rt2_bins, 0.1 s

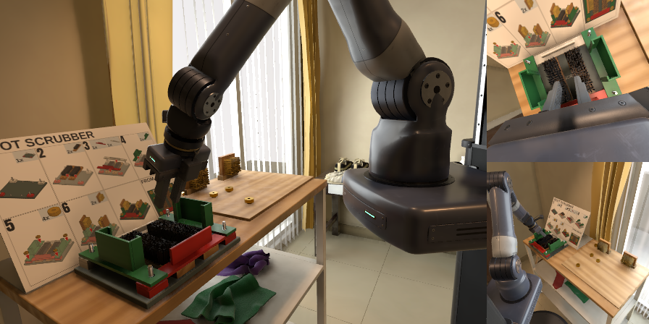R 547 11 133, 36 -33 -87, -68 -73 -1, 27. Base. Camera 417 587 314, -4 -98 -20, -100 5 -6

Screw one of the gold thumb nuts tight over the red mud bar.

0 118 111 128 135 134 123 183 128 128 128
